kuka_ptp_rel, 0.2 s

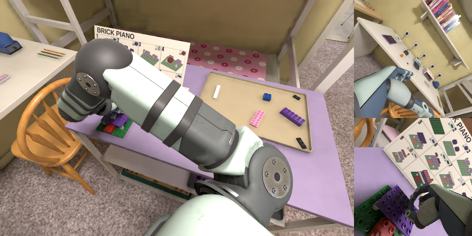R joints 122 -13 14 84 47 -24 60, 570 -197 47, 1 1 -100, 40 -92 0, 0, tips 14 34 90, 18 41 91, 5 38 53, -8 35 47. L joints 150 38 -21 142 -67 50 17, 500 261 257, 78 -62 9, -61 -73 31, 81, tips 13 10 103, 18 -89 104, 3 -89 105, -11 -90 102. Torso joints 624. Base. Head -47 53. Camera 103 -53 589, 40 -44 -80, -74 -68 0

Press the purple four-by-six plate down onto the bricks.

R: PTP_REL {A1 -3.54, A2 -1.95, A3 -2.01, A4 -8.20, A5 0.25, A6 -3.98, A7 -2.55}
R: GRIP(0.4)
R: SET_ring({ring_x -1.0, ring_y 0.8, ring_z -0.7})
L: PTP_REL {A1 0.01, A2 0.10, A3 0.03, A4 0.13, A5 -0.12, A6 0.03, A7 -0.29}
